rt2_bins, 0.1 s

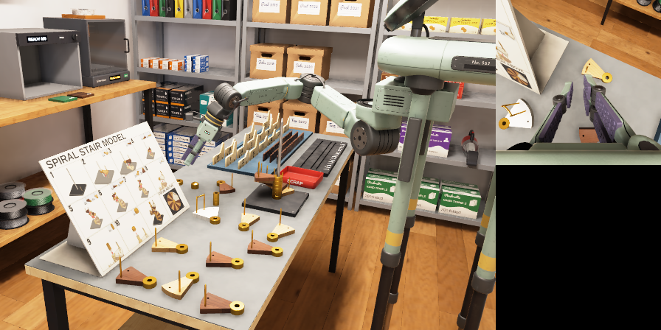R 777 198 127, 42 27 -87, 53 -84 0, 18. Base. Camera -26 1309 604, 44 -83 -34, -88 -48 4

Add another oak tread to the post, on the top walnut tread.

0 132 130 125 128 128 114 217 128 128 128
